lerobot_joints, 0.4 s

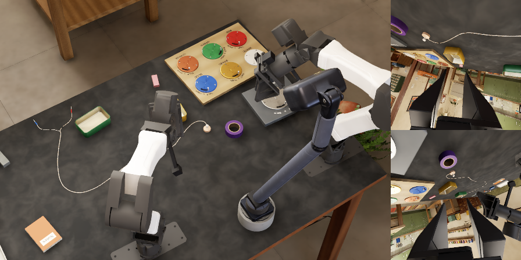R joints 15 -33 127 50 55 -24, 254 -160 162, 31 68 -66, -82 55 18, 41. L joints 41 -25 138 19 96 14, 300 103 109, 63 -40 -67, 45 89 -10, 36. Camera -672 563 1595, 51 -29 -81, -49 -87 0
{"right_j1.pos": 15.4, "right_j2.pos": -32.7, "right_j3.pos": 127.3, "right_j4.pos": 49.7, "right_j5.pos": 54.9, "right_j6.pos": -24.4, "right_grip.pos": 55, "left_j1.pos": 41.0, "left_j2.pos": -25.0, "left_j3.pos": 137.7, "left_j4.pos": 19.4, "left_j5.pos": 96.5, "left_j6.pos": 13.8, "left_grip.pos": 48}

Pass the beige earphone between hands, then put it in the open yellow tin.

{"right_j1.pos": 10.0, "right_j2.pos": -26.0, "right_j3.pos": 127.2, "right_j4.pos": 48.4, "right_j5.pos": 40.8, "right_j6.pos": -49.1, "right_grip.pos": 55, "left_j1.pos": 58.2, "left_j2.pos": -11.8, "left_j3.pos": 137.8, "left_j4.pos": 3.7, "left_j5.pos": 108.1, "left_j6.pos": 13.7, "left_grip.pos": 48}
